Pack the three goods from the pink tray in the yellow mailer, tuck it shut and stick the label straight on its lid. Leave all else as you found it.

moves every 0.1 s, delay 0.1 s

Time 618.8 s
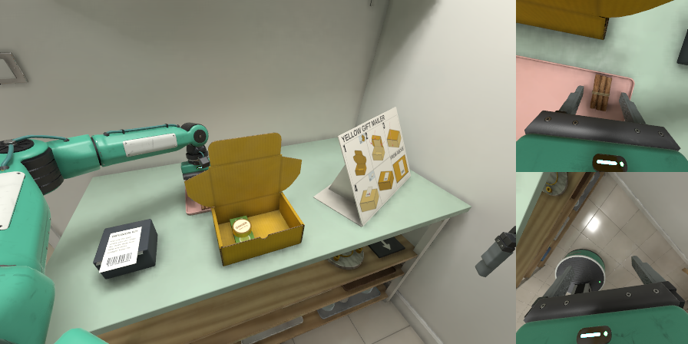C534 R613592300500600500593500464110e655553217 L452623393506598480405500470069e383557339 E521534

L500512499
L500506499
hold
hold
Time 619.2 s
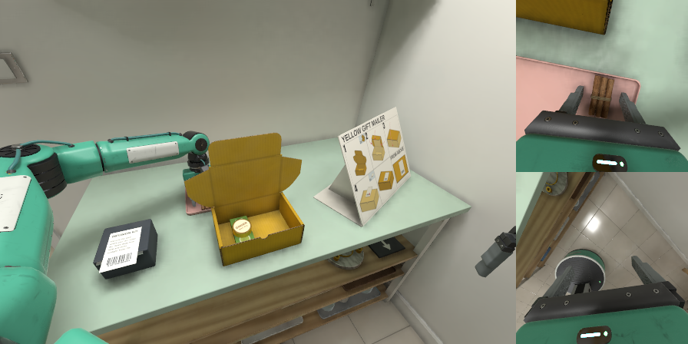C534 R613593300500600500593500464110e655553217 L452628393506598480405500470069e383559339 E521534

hold
L500499499501500500460
L500499499500500500460
L499499499500500500468
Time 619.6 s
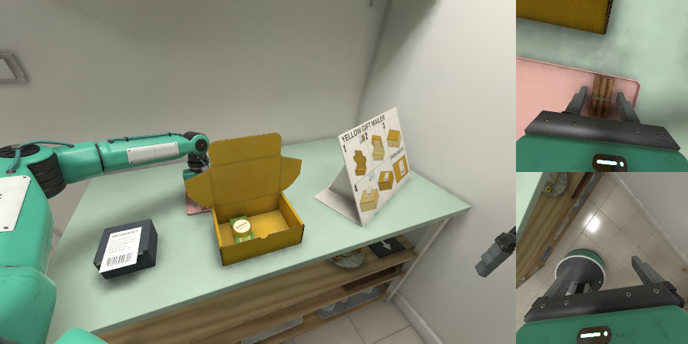C534 R613593300500600500593500464110e655553217 L452628393506598480405500470039e383559339 E521534

hold
hold
hold
L500494500
L500486500
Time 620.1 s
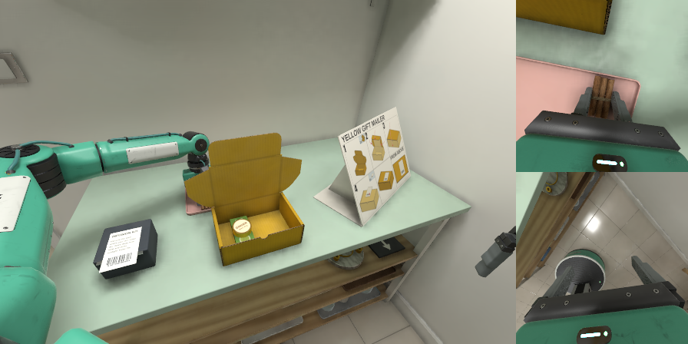C534 R614593300500600500593500464110e655553217 L452628393506598480405500470038e383559339 E521534

L499475501
L498466503e502488501
L497458508e504485502
L496454512e508483504
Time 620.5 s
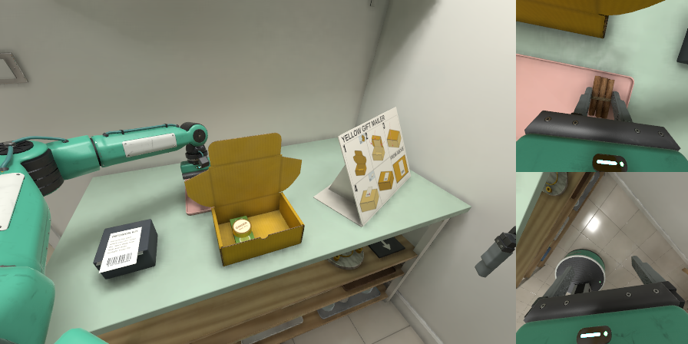C534 R613593300500600500593499464110e655553217 L452618394506598480405500470038e383556339 E521534

L495453515
L494453517
L494454518
L494458517
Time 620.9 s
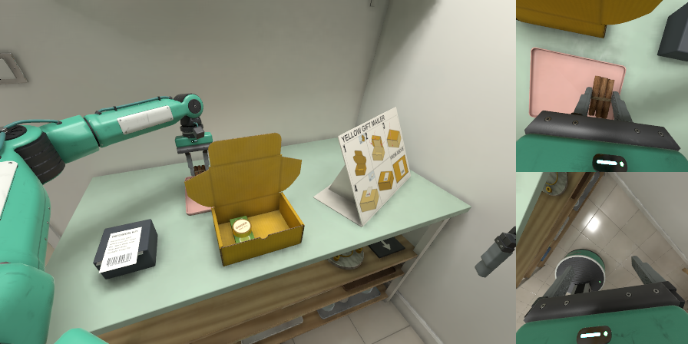C534 R613593300500600500593500464110e655553217 L450598401507598480405500470038e386549340 E521534

L495466513e514485506
L497476508
L498486504
L499494501
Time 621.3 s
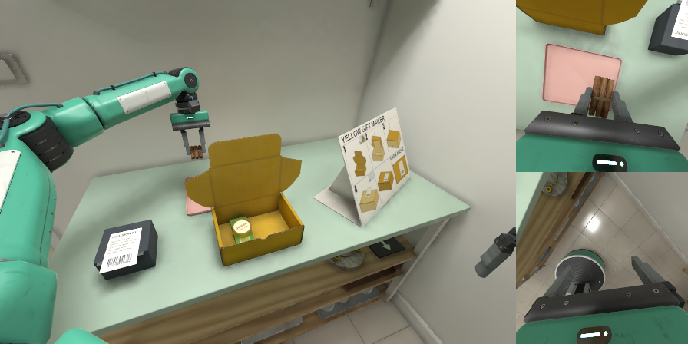C534 R613593300500600500593500464110e655553217 L448583407506598480405500470038e391543342 E521534

hold
hold
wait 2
L499500499
hold
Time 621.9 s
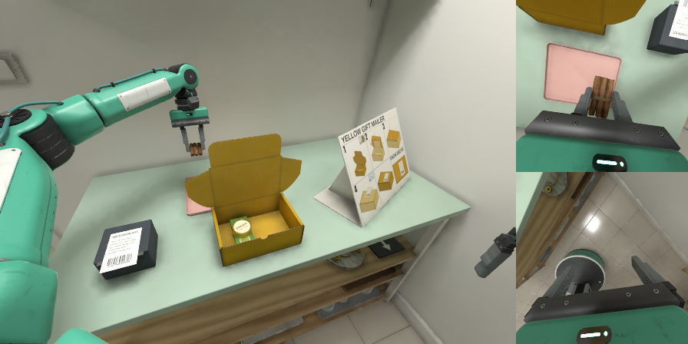C534 R613593300500600500593500464110e655553217 L448582408506598480405500470038e391543342 E521534

hold
hold
B500498503
B499491511
B498482523
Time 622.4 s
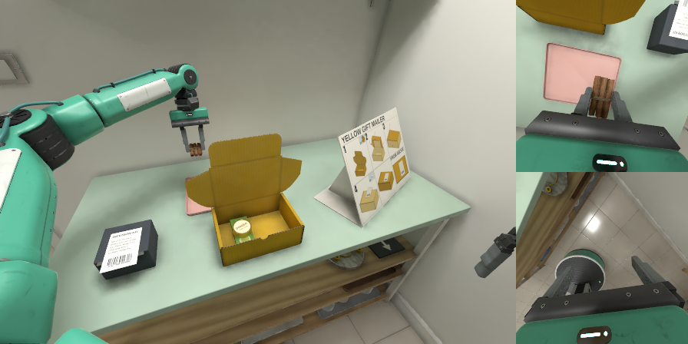C534 R614593300500600500593499464110e655553217 L447582408506598480405500470038e391543342 E521534

B497473536
B497465547
B497457556
B497451564
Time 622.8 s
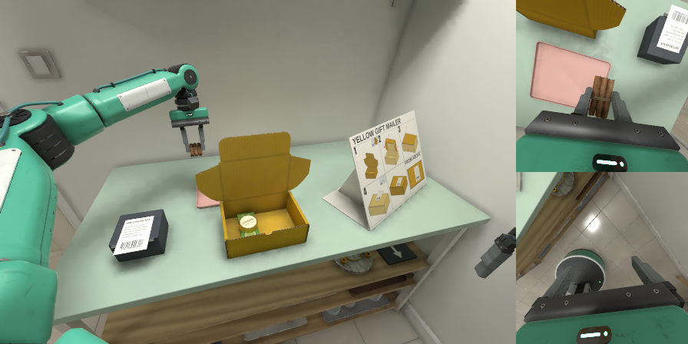C534 R614593300501600500593499464110e655553216 L448582407506598480405500470038e392543342 E521534

B496447570
B496444573
B497443575
B497443575
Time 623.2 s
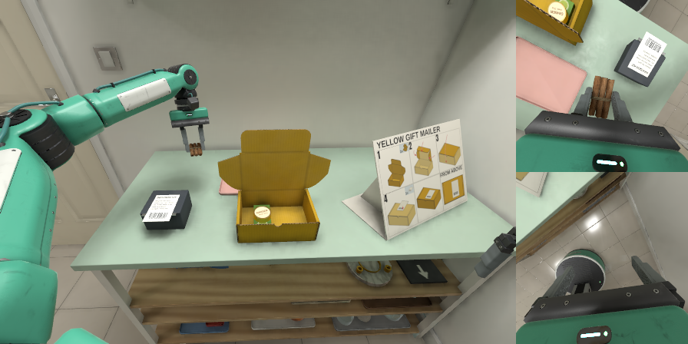C534 R614593300500600500593499464110e655553217 L447582408506598480405500470038e391543342 E521534

B497445572
B497449567
B497454561
B496461552
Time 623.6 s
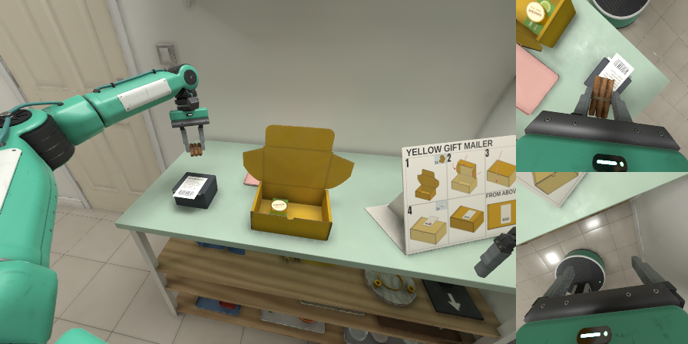C534 R613593300500600500593500464110e657553220 L447582408506598480405500470038e390543339 E521534

B497469542
B498477530
B499486518
hold
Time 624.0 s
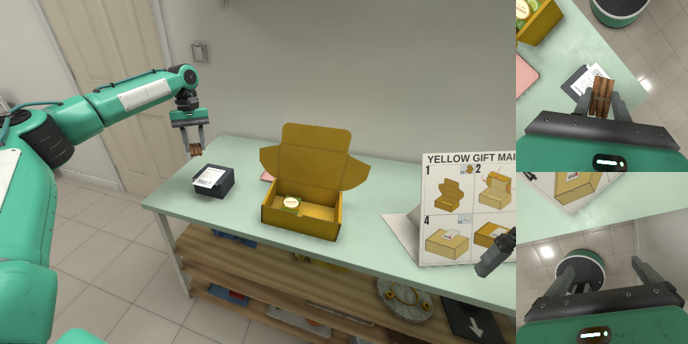C534 R613593300500600500593500464110e655553217 L447582408506598480405500470038e391543343 E521534

hold
hold
hold
hold
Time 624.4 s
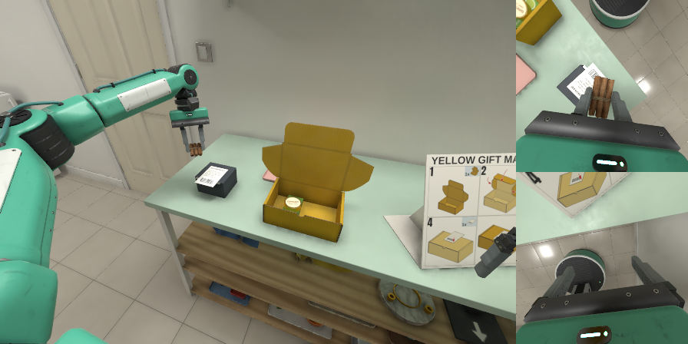C534 R614593300501600500593499464110e655553217 L447582408506598480405500470038e391543342 E521534

hold
hold
L507501495501495501500
L516503490501488502500
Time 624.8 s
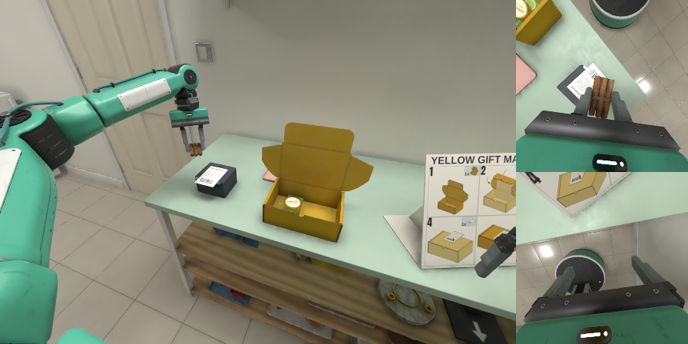C534 R613593300500600500593500464110e655553217 L447582408506598480405500470038e391543342 E521534

L526505486502481503500
L533507482502475504500
L538508479503471504500e506496503
L540508478503470504500e508494503
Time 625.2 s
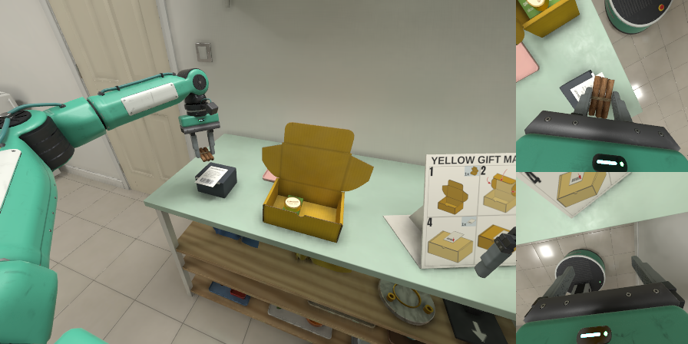C534 R613593300500600500593500464110e655553217 L460586401507599485420497440038e391542342 E521534

L540508478502470503500e511496505
L539508480502470502500e513496506
L539509481502469501500
L540508482503469501500
